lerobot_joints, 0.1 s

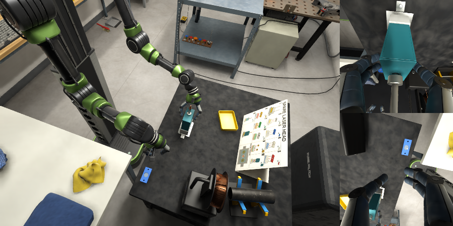R joints 18 2 105 23 -74 145, 522 -322 253, 0 0 -100, -96 -30 0, 34, tips 0 -26 145, 12 25 146, -12 25 147. L joints -13 14 67 23 -37 -169, 601 0 150, -1 -50 -87, 100 -1 0, 67, tips 0 43 145, 12 -42 146, -12 -42 146. Torso joints 844. Base. Camera 660 -607 1054, -16 54 -83, 94 33 4
{"right_j1.pos": 18.0, "right_j2.pos": 2.3, "right_j3.pos": 104.8, "right_j4.pos": 22.7, "right_j5.pos": -73.8, "right_j6.pos": 144.9, "right_grip.pos": 27, "right_thumb_x.pos": 0.0, "right_thumb_y.pos": -26.2, "right_thumb_z.pos": 145.4, "right_index_x.pos": 11.5, "right_index_y.pos": 24.7, "right_index_z.pos": 146.4, "right_middle_x.pos": -11.5, "right_middle_y.pos": 24.6, "right_middle_z.pos": 146.6, "left_j1.pos": -13.5, "left_j2.pos": 14.3, "left_j3.pos": 67.4, "left_j4.pos": 22.8, "left_j5.pos": -36.8, "left_j6.pos": -168.9, "left_grip.pos": 53, "left_thumb_x.pos": 0.0, "left_thumb_y.pos": 42.6, "left_thumb_z.pos": 145.2, "left_index_x.pos": 11.5, "left_index_y.pos": -41.6, "left_index_z.pos": 146.5, "left_middle_x.pos": -11.5, "left_middle_y.pos": -41.6, "left_middle_z.pos": 146.5, "t1.pos": 843.7, "forward.pos": 0.0, "left.pos": 0.0, "turn_left.pos": 0.0}

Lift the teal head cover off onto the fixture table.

{"right_j1.pos": 18.0, "right_j2.pos": 2.3, "right_j3.pos": 104.9, "right_j4.pos": 22.7, "right_j5.pos": -73.8, "right_j6.pos": 144.9, "right_grip.pos": 27, "right_thumb_x.pos": 0.0, "right_thumb_y.pos": -25.4, "right_thumb_z.pos": 145.6, "right_index_x.pos": 11.5, "right_index_y.pos": 24.8, "right_index_z.pos": 146.3, "right_middle_x.pos": -11.5, "right_middle_y.pos": 24.7, "right_middle_z.pos": 146.5, "left_j1.pos": -13.5, "left_j2.pos": 14.3, "left_j3.pos": 67.4, "left_j4.pos": 22.8, "left_j5.pos": -36.8, "left_j6.pos": -168.9, "left_grip.pos": 51, "left_thumb_x.pos": 0.0, "left_thumb_y.pos": 40.2, "left_thumb_z.pos": 145.2, "left_index_x.pos": 11.5, "left_index_y.pos": -39.3, "left_index_z.pos": 146.5, "left_middle_x.pos": -11.5, "left_middle_y.pos": -39.3, "left_middle_z.pos": 146.5, "t1.pos": 843.7, "forward.pos": 0.2, "left.pos": -0.1, "turn_left.pos": 0.0}
